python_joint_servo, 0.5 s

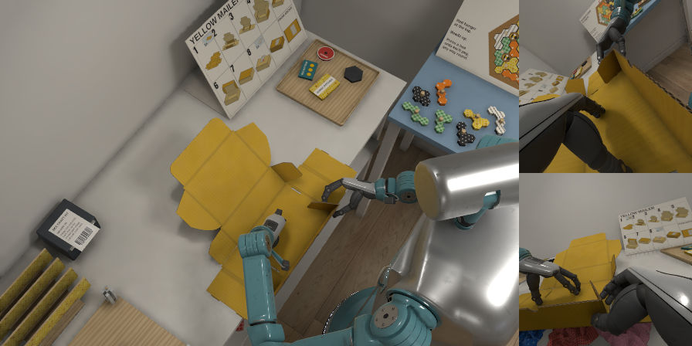R joints -20 14 -16 130 19 -33 48, 370 -70 842, 27 79 -56, 96 -27 9, 29, tips 15 25 124, 21 69 125, 4 69 125. L joints 48 36 -55 100 71 -62 -33, 456 90 815, 2 -2 -100, -20 98 -3, 96, tips 16 10 123, 21 -106 124, 3 -107 125. Torso joints 289. Base. Camera 155 631 2365, 26 -39 -88, -82 -57 1
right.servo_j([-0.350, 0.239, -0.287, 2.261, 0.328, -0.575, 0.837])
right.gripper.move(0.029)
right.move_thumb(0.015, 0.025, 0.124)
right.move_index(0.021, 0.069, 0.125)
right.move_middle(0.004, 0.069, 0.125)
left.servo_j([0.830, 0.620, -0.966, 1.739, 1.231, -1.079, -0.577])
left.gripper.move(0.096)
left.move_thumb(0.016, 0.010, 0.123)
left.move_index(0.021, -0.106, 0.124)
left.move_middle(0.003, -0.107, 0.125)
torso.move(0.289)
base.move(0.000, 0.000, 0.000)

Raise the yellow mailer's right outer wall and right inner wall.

right.servo_j([-0.675, 0.409, -0.183, 2.072, 0.590, 0.265, 0.990])
right.gripper.move(0.019)
right.move_thumb(0.015, 0.032, 0.124)
right.move_index(0.021, 0.064, 0.125)
right.move_middle(0.004, 0.062, 0.125)
left.servo_j([0.822, 0.616, -0.975, 1.719, 1.232, -1.075, -0.597])
left.gripper.move(0.087)
left.move_thumb(0.015, 0.006, 0.124)
left.move_index(0.022, -0.105, 0.125)
left.move_middle(0.006, -0.105, 0.126)
